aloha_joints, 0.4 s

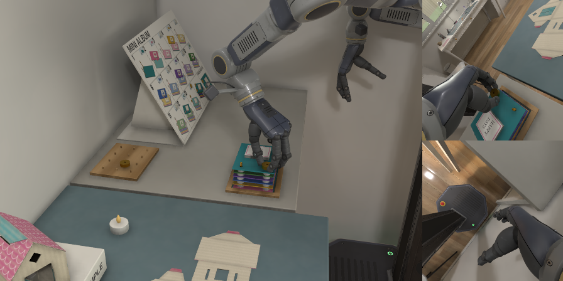R joints 2 -45 -4 142 2 -101 0, 103 -169 878, -65 4 -76, 76 7 -64, 96, tips 15 -12 123, 21 106 124, 4 106 125, -13 107 122, -28 104 102. L joints 46 91 -129 89 -80 89 10, 344 336 872, -2 1 -100, 87 -49 -2, 16, tips 14 -32 124, 23 -63 125, 6 -63 125, -10 -44 56, -22 -42 51. Torso joints 627. Base. Camera 273 1249 1401, 19 -87 -46, -98 -21 0
[0.798, 1.595, -2.251, 1.558, -1.396, 1.545, 0.173, 0.17, 0.014, -0.032, 0.124, 0.023, -0.063, 0.125, 0.006, -0.063, 0.125, -0.010, -0.044, 0.056, -0.022, -0.042, 0.051, 0.033, -0.783, -0.073, 2.485, 0.029, -1.758, -0.006, 1.00, 0.015, -0.012, 0.123, 0.021, 0.106, 0.124, 0.004, 0.106, 0.125, -0.013, 0.107, 0.122, -0.028, 0.104, 0.102, 0.627, 0.000, 0.000, 0.000]

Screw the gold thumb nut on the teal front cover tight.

[0.782, 1.605, -2.263, 1.592, -1.433, 1.538, 0.139, 0.22, 0.014, -0.029, 0.124, 0.024, -0.066, 0.125, 0.006, -0.066, 0.125, -0.010, -0.043, 0.056, -0.022, -0.042, 0.051, 0.033, -0.784, -0.073, 2.486, 0.030, -1.759, -0.006, 1.00, 0.015, -0.012, 0.123, 0.021, 0.106, 0.124, 0.004, 0.106, 0.125, -0.013, 0.107, 0.122, -0.028, 0.104, 0.102, 0.626, 0.000, 0.000, 0.000]
